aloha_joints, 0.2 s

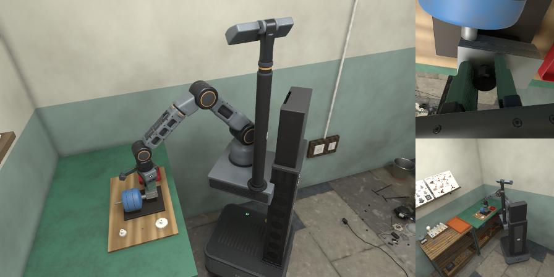R joints -51 34 94 0 53 169, 370 385 110, 0 0 -100, 88 -47 0, 25. Torso joints 488. Base. Camera -269 1034 931, 38 -74 -56, -91 -42 -6
[-0.893, 0.587, 1.632, 0.000, 0.920, 2.954, 0.26, 0.488, 0.000, 0.000, 0.000]

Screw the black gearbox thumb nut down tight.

[-0.893, 0.588, 1.633, 0.000, 0.917, 2.952, 0.38, 0.488, 0.000, 0.000, 0.000]
